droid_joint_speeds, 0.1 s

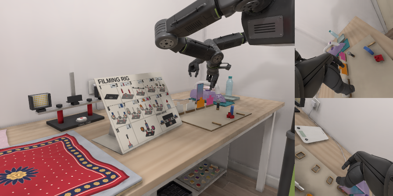R joints 76 36 -98 99 39 -60 72, 566 -99 226, 0 0 -100, 99 13 0, 14, tips 13 21 105, 12 58 106, 5 37 62, -8 34 56, -18 33 50. L joints 69 24 -108 118 24 -56 50, 375 -48 180, 14 8 -99, -47 88 0, 37, tips 13 -6 105, 13 -73 106, 5 -37 62, -9 -34 55, -18 -33 50. Torso joints 871. Base. Camera -318 836 356, 81 -54 -22, -55 -84 1

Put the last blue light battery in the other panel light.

[0.00, 0.00, 0.00, 0.00, 0.00, 0.00, 0.00, 0.83, 0.000, 0.000, 0.000, 0.000, 0.000, 0.000, 0.000, 0.000, 0.000, 0.000, 0.000, 0.000, 0.000, 0.000, 0.000, -0.37, -0.69, 0.04, -0.61, -0.19, -0.19, 0.15, 0.54, 0.000, 0.000, 0.000, 0.000, 0.000, 0.000, 0.000, 0.000, 0.000, 0.000, 0.000, 0.000, 0.000, 0.000, 0.000, 0.000, 0.000, 0.000, 0.00]
